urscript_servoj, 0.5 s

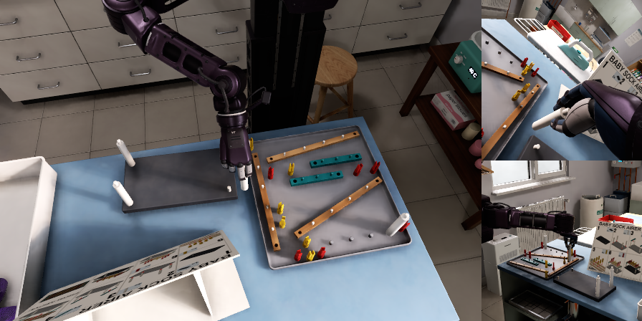R joints 86 68 -105 118 42 -56 70, 493 -255 155, 3 0 -100, 100 -4 3, 11, tips 13 26 104, 20 50 105, 6 50 105, -8 35 48, -18 35 43. Torso joints 771. Base. Camera 879 -307 809, -53 7 -84, 17 99 -3
servoj([1.5091, 1.1842, -1.8362, 2.0523, 0.7341, -0.9718, 1.2293])
rq_move(220)
set_thumb([0.013, 0.026, 0.104])
set_index([0.020, 0.050, 0.105])
set_middle([0.006, 0.050, 0.105])
set_ring([-0.008, 0.035, 0.048])
set_little([-0.018, 0.035, 0.043])
set_torso([0.771])
set_base([0.000, 0.000, 0.0000])

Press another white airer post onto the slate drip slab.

servoj([1.4610, 1.3011, -1.8529, 2.0541, 0.7015, -0.8713, 1.1696])
rq_move(255)
set_thumb([0.014, 0.037, 0.101])
set_index([0.019, 0.044, 0.103])
set_middle([0.005, 0.045, 0.103])
set_ring([-0.009, 0.034, 0.048])
set_little([-0.018, 0.034, 0.044])
set_base([0.000, 0.000, -0.0001])
